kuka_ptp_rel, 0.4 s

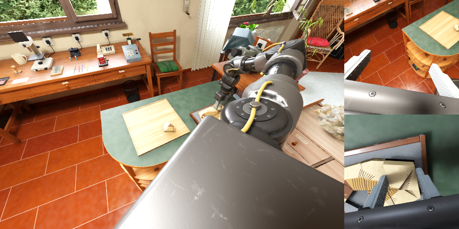R joints 74 94 -110 76 -54 10 -82, 236 -750 63, 1 1 -100, -39 -92 -2, 52. L joints 97 59 -62 112 -65 14 -102, 555 237 483, 45 -67 -60, -89 -34 -30, 110. Torso joints 840. Base. Head -52 49. Camera 98 -62 693, 40 -52 -75, -79 -62 0

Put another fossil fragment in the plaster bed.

R: PTP_REL {A1 -1.21, A2 -1.12, A3 -1.40, A4 -0.97, A5 2.54, A6 0.85, A7 0.71}
R: GRIP(42.3)
